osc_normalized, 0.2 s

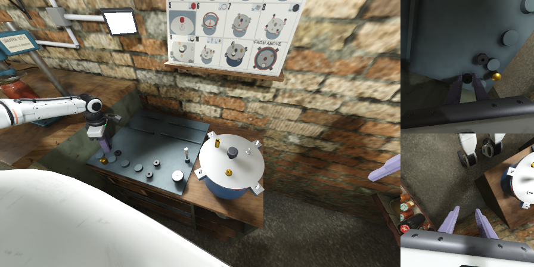R 421 -291 287, 0 0 -100, 51 86 0, 50. L 328 639 28, -12 16 -98, -78 -63 -1, 29. Base. Head 25 46. Camera 143 34 567, 63 29 -72, 42 -91 0

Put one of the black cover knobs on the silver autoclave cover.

[0.000, 0.000, 0.000, 0.000, 0.000, 0.000, 0.22, 0.000, -0.014, 0.094, 0.000, 0.000, 0.000, 0.75, 0.000, 0.000, 0.000, 0.000, 0.000]
